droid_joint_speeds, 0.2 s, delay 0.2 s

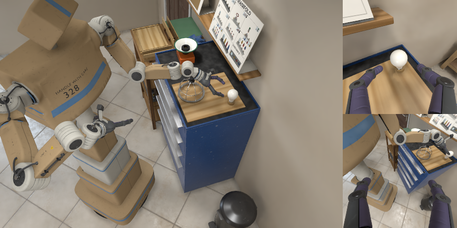R joints 74 35 -48 109 -82 27 149, 316 -73 341, -24 73 -64, 94 34 4, 126, tips 0 -74 146, 0 74 147. L joints 26 1 30 76 -1 -43 76, 601 494 125, 80 28 -53, 33 -95 0, 77, tips 0 47 146, 0 -47 147. Torso joints 729. Base. Camera 862 -518 1227, -31 52 -79, 88 48 -3

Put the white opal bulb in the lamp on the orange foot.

[0.00, 0.00, 0.00, -0.01, 0.00, 0.00, -0.01, 0.00, 0.000, 0.000, 0.000, 0.000, 0.000, 0.000, 0.32, 0.19, 0.01, -0.81, -0.01, 0.43, -0.02, 0.39, 0.000, 0.000, 0.000, 0.000, 0.000, 0.000, 0.000, 0.000, 0.000, 0.00]
